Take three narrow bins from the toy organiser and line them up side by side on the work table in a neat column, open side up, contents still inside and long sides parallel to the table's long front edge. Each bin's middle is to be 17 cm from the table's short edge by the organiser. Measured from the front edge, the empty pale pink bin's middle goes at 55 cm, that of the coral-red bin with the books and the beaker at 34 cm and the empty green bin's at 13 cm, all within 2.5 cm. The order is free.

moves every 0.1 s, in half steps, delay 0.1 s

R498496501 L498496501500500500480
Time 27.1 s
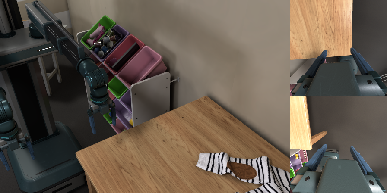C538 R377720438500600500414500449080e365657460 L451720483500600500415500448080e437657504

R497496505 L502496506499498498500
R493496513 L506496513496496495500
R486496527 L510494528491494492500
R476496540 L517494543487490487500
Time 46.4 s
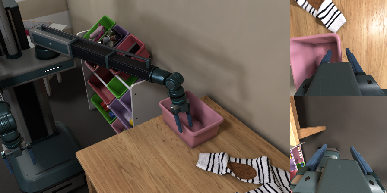C538 R364750460500600500414500449080e351687482 L540747512523596482415511448048e504687537

R498438501e502456499 L498438501e498456501
R498440501e502456499 L498440501e500456500
R498444501e502456499 L498444501e503456497
R498454501e502458499 L498456501e507458492
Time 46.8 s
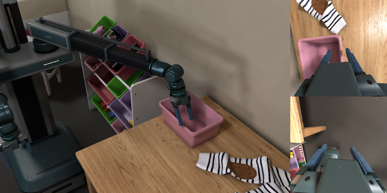C538 R364740460500600500414500449080e351677482 L540737512523596482415511448048e504677537

L498474501
hold
hold
hold
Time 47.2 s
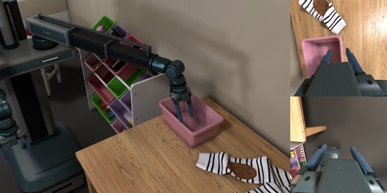C538 R364737460500600500414500449080e351674482 L540735512523596483415511448048e505674536

hold
L496492511499502496532
L496490527497502493500
L495484551494502487500
L495478571492504481500
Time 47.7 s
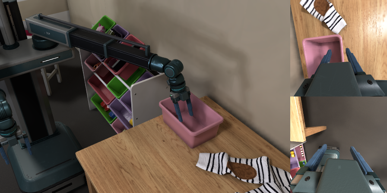C538 R364737460500600500414500449080e351674482 L540734515526595481415513449048e501674543

L493472590491506473500
L491466603490504469500
L491462610490502469500
L491460610493502469500
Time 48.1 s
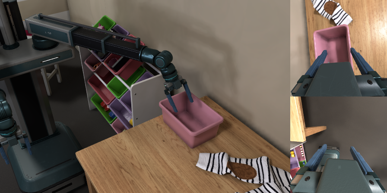C538 R364737460500600500414500449080e351674482 L538729535543586474417526450080e487674566

L493460609496502470500
L491458607497500471500
L490458608499498470500
L488456610500498472500
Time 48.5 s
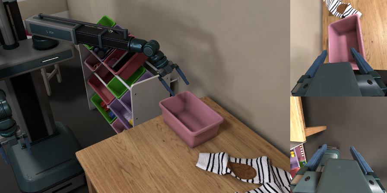C538 R364737460500600500414500449080e351674482 L537721558560574471424542450080e474674588

L488456610501496473500
L488458610504494473500
L487460611506494475500
L485460612507494477500
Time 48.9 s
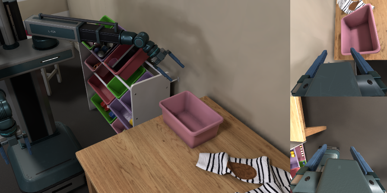C538 R364737460500600500414500449080e351674482 L534713581575561474436557449080e462674607

L484464613508492478500
L482468612511492481500
L481472613510490484500
L481476616511490488500
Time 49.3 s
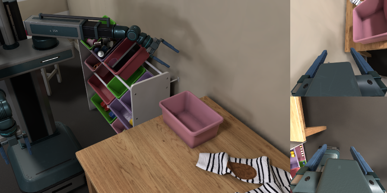C538 R364737460500600500414500449080e351674482 L531706605584551482447569450080e452674622

L479484617514490491500
L480490619513488494500
L479496617514488499500
L479502617514488501500
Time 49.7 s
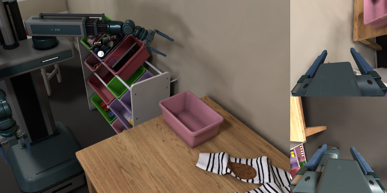C538 R364737460500600500414500449080e351674482 L527704630588547493455576453080e446674637

L476508617515486506500
L476512617515486509500
L475518615513488513500
L472522615511488514500
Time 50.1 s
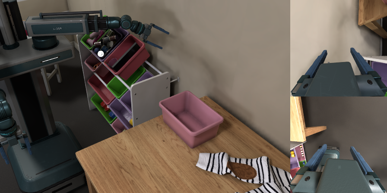C538 R364737460500600500414500449080e351674482 L522707654586551506456579457080e443674650

L470526612509488518500
L467530612509490521500
L463532610509490524500
L459534608507490525500
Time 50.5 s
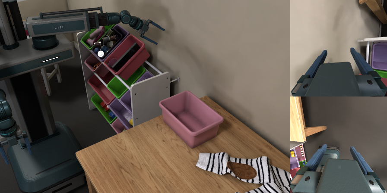C538 R364737460500600500414500449080e351674482 L516713678577562515448575459080e443674664

L453536605506490526500
L451538601503492529500
L447538600501492530500
L444538599500492531500
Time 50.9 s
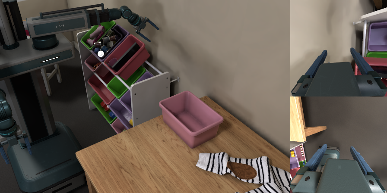C538 R364737460500600500414500449080e351674482 L506721700563575522437565458080e444674678

L439536596498494532500
L435536591496496534500
L439530580494496533500
L446524567493498529500
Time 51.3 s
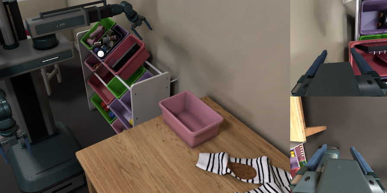C538 R364737460500600500414500449080e351674482 L493729720543588522425548454080e445674695

L460514545494498521500
L473506527497500513500
L486502511498500507500
L495498504
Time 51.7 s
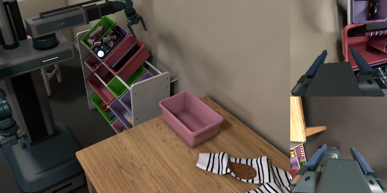C538 R364737460500600500414500449080e351674482 L486733728531593519420536452080e446674703

hold
hold
hold
R497504500e500506500 L497504500e502506499
R499518498e500520500 L497518500e500520500
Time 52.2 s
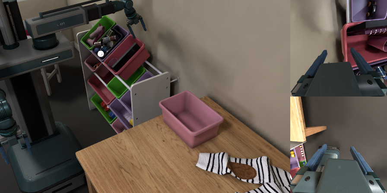C538 R364737460500600500414500449080e351674482 L485733729530594518420535452080e446674703

R499534498e500536500 L500534500e500536500
R498548501e500544500 L500546500e504544502
R498556501e498546501 L497556500e507546502
R497556500e500546500 L497554500e504546502
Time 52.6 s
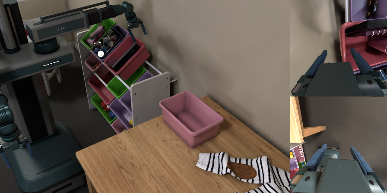C538 R364746460500600500414500449080e351683482 L485742728529594518419534452080e446683703

R499556498e500544500 L498552501e503544500
R497556500e500544500 L498552501e503544500
R498556501e500544500 L498552501e500544500
R498556501e500544500 L499552498e502544499
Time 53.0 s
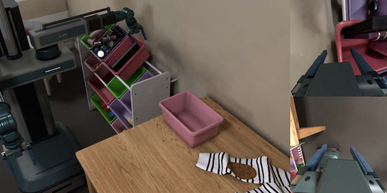C538 R364756460500600500414500449080e351693482 L485752729529594517419534451080e447693703

R500556500e500544500 L499552498e502544499
R499552498e500544500 L497548500e499544498
R497544500e500544500 L498540501e495544497
R497528500e498530501 L498524501e495530497
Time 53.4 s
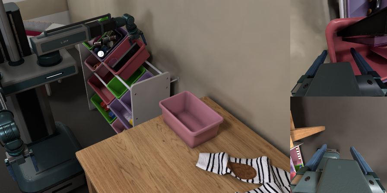C538 R364766460500600500414499449080e351703482 L485762729530594518420535452080e446703703

R498508501
hold
hold
hold
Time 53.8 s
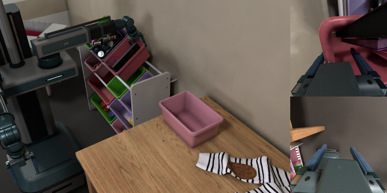C538 R364767460500600500414500449080e351704482 L485763729530594518420535452080e446704703

L509496498500500500460
L519496495500500500460
L525498493500500500460
L523498494
L513496497
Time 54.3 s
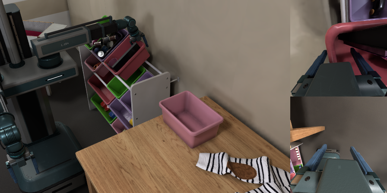C538 R364767460500600500414500449080e351704482 L490763728530594518420535452076e450704702

L504496499500500500460
L499496498500500500460
L499496498500500500460
hold
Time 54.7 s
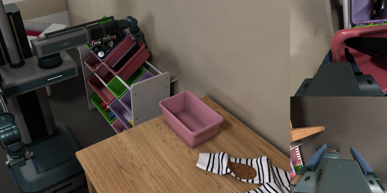C538 R364767460500600500414500449080e351704482 L491763727530594518420535452033e451704702

L498496501
hold
hold
L497498500
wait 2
R499494498 L497494500
